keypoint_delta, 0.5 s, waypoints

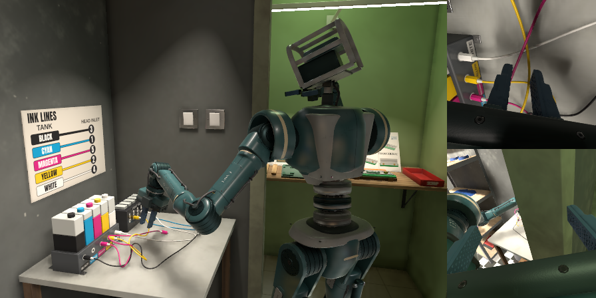R 323 6 1389, -89 14 -44, -45 0 90, 110. L -282 477 1066, -29 96 3, 86 27 -42, 24. Base. Camera 570, 0 18 98, 100 -1 0

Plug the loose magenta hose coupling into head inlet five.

R500500500 L504514541490496485518504520 B500500500
